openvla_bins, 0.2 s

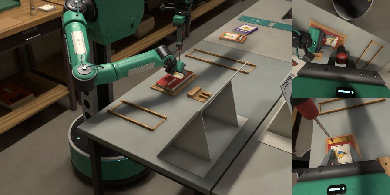R 165 -129 1807, 42 28 86, 81 31 -49, 54. L 166 -293 1772, 1 84 54, 38 -50 78, 28. Base. Camera 897, 0 -85 -53

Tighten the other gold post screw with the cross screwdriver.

128 128 128 128 128 128 126 128 128 128 129 200 173 0 128 128 128
